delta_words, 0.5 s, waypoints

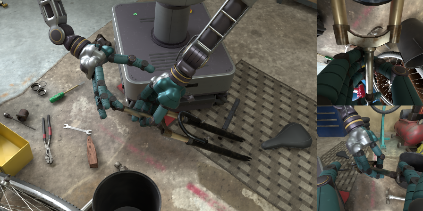R -32 976 922, 83 27 -48, -51 2 -86, 198, tips 0 -115 232, 37 164 206, 0 111 235, -37 164 207. L 17 1099 852, -49 86 -18, 18 -11 -98, 0, tips 0 11 231, 37 -5 234, 0 -12 235, -37 -3 233. Camera 1402, 5 76 65, 100 -7 0

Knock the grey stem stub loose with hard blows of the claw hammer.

R left 16 near 4 tipnear 2 cw 3 tipleft 6 open 4t500499500i500500500m500543476r500491508 L right 13 down 1 away 4 tipright 1 open 1t500484492i500510496m500511496r500505498
